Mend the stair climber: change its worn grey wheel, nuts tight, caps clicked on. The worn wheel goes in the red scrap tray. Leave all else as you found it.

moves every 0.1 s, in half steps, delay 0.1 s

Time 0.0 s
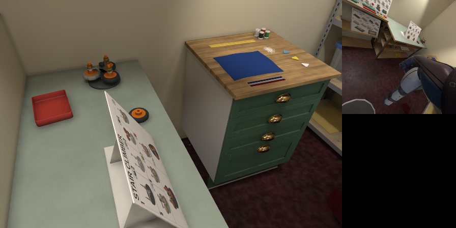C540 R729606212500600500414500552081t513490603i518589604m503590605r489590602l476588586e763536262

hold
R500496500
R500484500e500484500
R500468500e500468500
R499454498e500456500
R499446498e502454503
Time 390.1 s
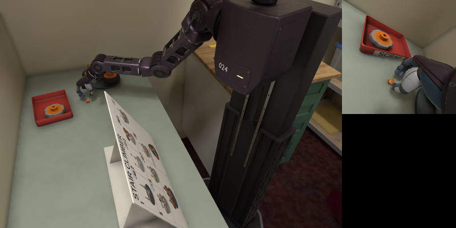C540 R402675487501600500402500521023t513521604i520557605m506558605r492534555l482533550e490624471

hold
hold
R501510499
R501522499
R503526497
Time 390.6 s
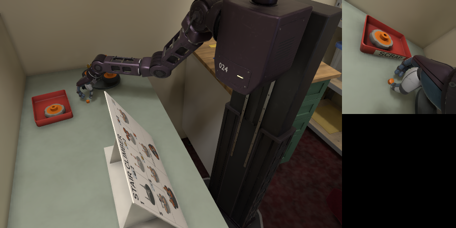C540 R402676487500600500402500521023t513521604i520557605m506558605r492534555l482533550e490624471

R503522497t500504500i500495500m499495500
R501514499
R500508500i500495500m500495500
Rt500503500i500495500m500495500
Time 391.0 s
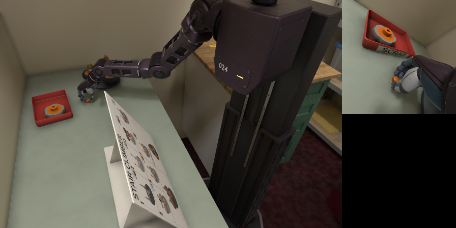C540 R402681487501600500402501521017t513524604i520553605m505554605r492534555l482533550e490624470

R503500500500498500500t500503500i500495500m500496500
Rt500503500i500496500m500495500
Rt500501500i500499500m500499500
R503494497t501506498i499497498m500498498r500500499l500500499
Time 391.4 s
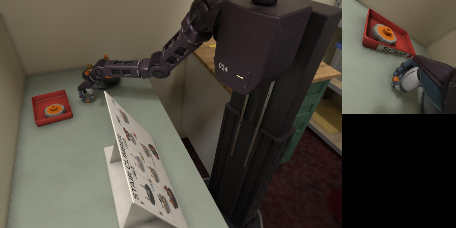C540 R402681487500600500402500520010t513526604i520549606m505549605r492534555l482533550e489624470

R501488499500502500500t501511496i499495497m500496497r500500497l500500498
R500478503t501513496i499494498l501500498
R500468511500502500500m500495498l501500498
R499456528500506500500t501511497r500500498l501500498
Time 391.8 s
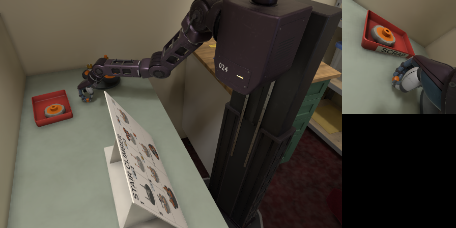C540 R402679487500600500402500521008t513528604i520548605m505549604r492534553l482533548e490624471

R497446547500510500500t501510497i498494498r500500498l500500498
R493436566500514500500r500500498l500500498
R494432579500518500500
R494430585500520500500r500500498l500501498
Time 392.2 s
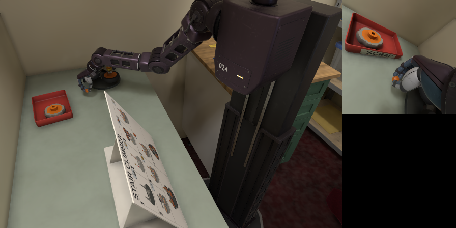C540 R401669496500600500404500527008t513528604i520548605m506549605r492534551l482533546e489621476

R494430587500522500500
R491432590501526501500
R492440589503528500500r500501499l500501499
R494452582501532499500
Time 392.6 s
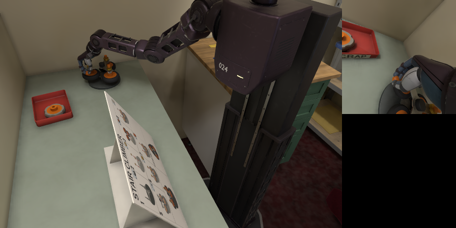C540 R400655514500600499409500541008t513528604i520548605m506549605r492534549l482534544e485612483

R496468566500534500500
R497490544501532501500
R499506523503524500500r500501499
R501508507501514499500
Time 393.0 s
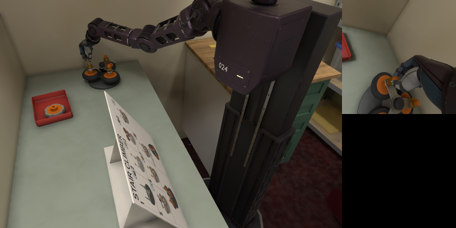C540 R398649528500600499420500560008t513528604i520548605m506549605r492534548l482535543e478603486

R501502501
hold
hold
R503498497501500501500
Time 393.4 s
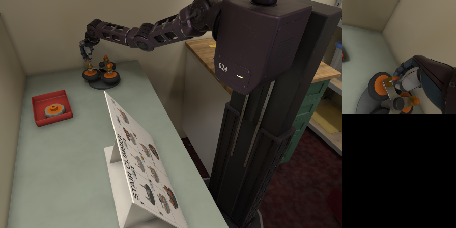C540 R398650530500600499424501565008t513528604i520548605m506549605r492535547l482535543e477601485

hold
hold
hold
R502504496
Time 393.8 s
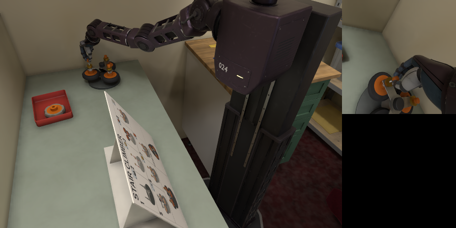C540 R398650530500600500424500565008t513528604i520548605m506549605r492535547l482535543e477602485

R502508496
R502510496
R500510497
R503510497
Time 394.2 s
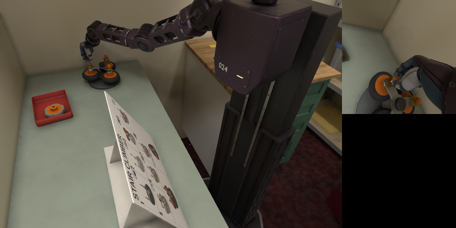C540 R398652530500600500424500565008t513528604i520548605m506549605r492535547l482535543e477602485

R503508497
R503506497
hold
hold
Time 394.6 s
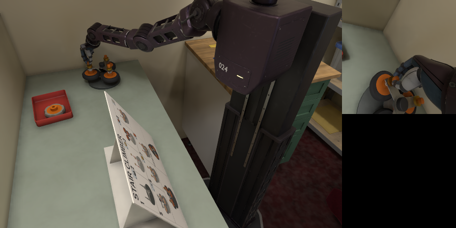C540 R398654530500600500424500565008t513528604i520548605m506549605r492535547l482535543e476602484

hold
hold
R503502497t501513495i499493497m499494497r499501499
R503508497t502518493i498490496m499492496
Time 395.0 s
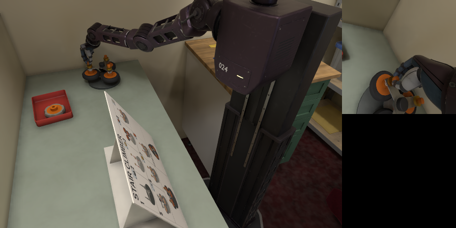C540 R398654530500600500424500565008t513528604i520548605m506549605r492535547l482535543e476602484

R503512497t502519492
R503514497t502519492i498490496m499491496
Rm500492497
Rm500492497
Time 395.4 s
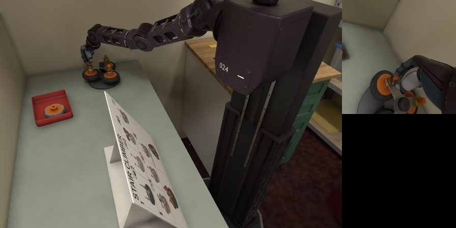C540 R398655530499600500424499565005t513529603i520547605m504547604r491536547l482535543e475601484

R501500499
R501494499
R501490499
R501486499
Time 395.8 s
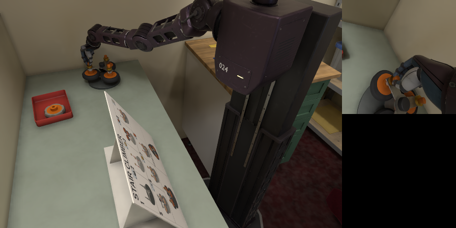C540 R398655530500600500424500565005t513529603i520547605m505547604r491536547l482535543e475601484

hold
hold
R503492497t501515495i498493497m500494497
R502496496t500505499i499497499m500498499
R502498496t500499500i500501500m500501500
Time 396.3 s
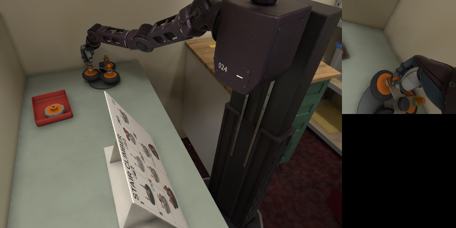C540 R398655530500600500424500565006t513529603i520547605m505547605r491536547l482535543e476602484

Rt500497500i500503500m500503500
R503494497t500496499i500505500m500505500
R503486497t500494500i500509500m500510500r500499504l500500502
R504470496i500507500m500508500r500499503l500499503
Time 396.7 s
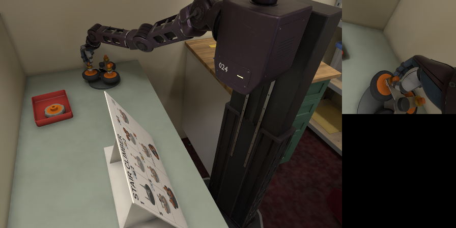C540 R398655530500600500424500565013t513525604i520550605m505550605r491536547l482535543e476602484

R506456495t500495501i500507500m500507500r500498506l500498505
R515438489t500487500i500515500m500514500r500500503
R523428481t500488500r500500503l500500502
R534428472t500491500i500509500l501500501
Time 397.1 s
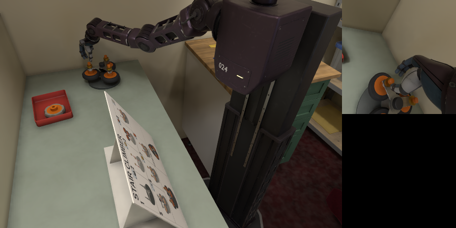C540 R399646529500600500424500565033t513517604i520562605m505562605r491534552l482533548e479603486

R540436466r500499503l501500501
R538454468r500500501l501500501
R531472474r500500501l500500501
R518488484l500500501
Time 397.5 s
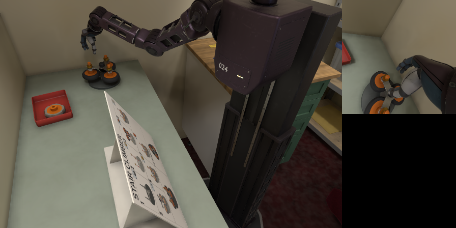C540 R406634523499600500424499565050t513508604i520571605m505571605r491534555l482533549e486609488

hold
hold
hold
hold
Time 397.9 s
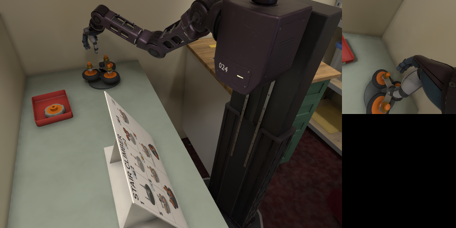C540 R408633522500600500424500565050t513508604i520571605m505571605r491534555l482533550e487610488

hold
hold
hold
hold
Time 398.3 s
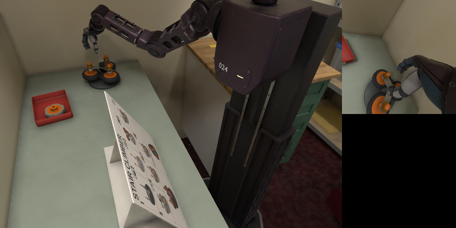C540 R408633522500600500424500565050t513508604i520571605m505571605r491534555l482533550e487610488

hold
hold
hold
hold
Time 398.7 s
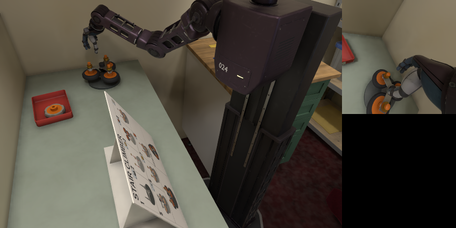C540 R408633522500600500424500565050t513508604i520571605m505571605r491534555l482533550e487610488

done
